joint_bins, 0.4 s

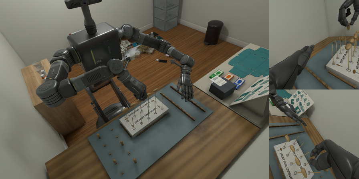R joints 99 29 -86 109 -111 73 -124, 466 -6 235, 0 -1 -100, 88 48 0, 6, tips 16 36 124, 23 55 125, 6 59 125, -10 43 56, -22 42 51. L joints 33 52 -26 91 101 -53 -20, 520 241 115, 3 -55 -84, -81 47 -34, 29, tips 56 -104 74, 27 -143 97, 4 -153 102, -18 -145 97, -40 -123 85. Torso joints 302. Base. Camera 929 -308 878, -59 35 -72, 60 80 -10

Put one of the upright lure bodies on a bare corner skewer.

125 70 125 66 125 119 115 0 128 130 127 128 126 127 128 128 128 128 128 128 128 128 128 128 128 128 129 128 128 128 78 128 128 128 128 128 128 128 128 128 128 128 128 128 128 128 128 128 128 128
